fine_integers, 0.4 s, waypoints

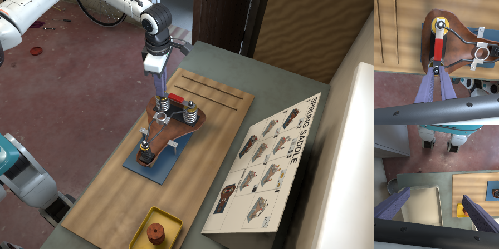R 342 -7 389, 0 0 -100, 0 100 0, 128. L 302 566 163, 0 0 -100, 41 -91 0, 14. Base. Camera 746 100 870, -34 47 -81, 79 61 2
34187,-679,38888,-1,-31414,-12,12800,30185,56618,16333,30694,6587,-35,1402,0,0,0

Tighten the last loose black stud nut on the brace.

34214,-613,38877,0,-31413,-6,12800,30230,56757,16334,31026,5081,57,2902,-14,0,-1
